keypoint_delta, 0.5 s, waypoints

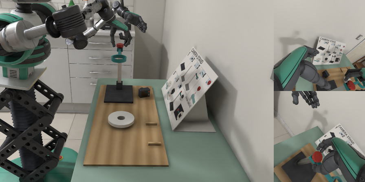R -72 344 1242, 0 100 0, 92 0 40, 46, tips 15 16 124, 24 77 126, 6 77 126, -10 41 63, -21 40 57. L 1 291 1430, 1 46 -89, -100 -5 -3, 96, tips 15 12 123, 21 -106 124, 4 -106 125, -13 -107 122, -28 -104 102. Base. Camera 622, 2 44 90, 100 -5 0

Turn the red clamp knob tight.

R502500499553500473445500530t500505500i500494500m500495500r500500503l500500502 L500500500501500500501499500 B500501500
